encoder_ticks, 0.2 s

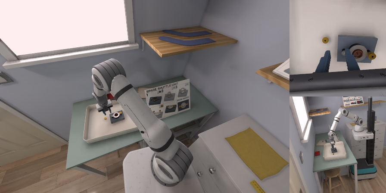R joints -34 49 95 1 35 17, 538 320 97, 0 1 -100, 28 -96 -1, 34. Torso joints 598. Base. Head -14 48. Camera 0 132 828, 65 -16 -74, -24 -97 0
1666,2610,3131,2057,2446,2236,34,598,0,0,2048,1890,2594

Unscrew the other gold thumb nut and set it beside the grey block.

1695,2591,3176,2053,2419,2489,34,598,0,0,2048,1891,2593
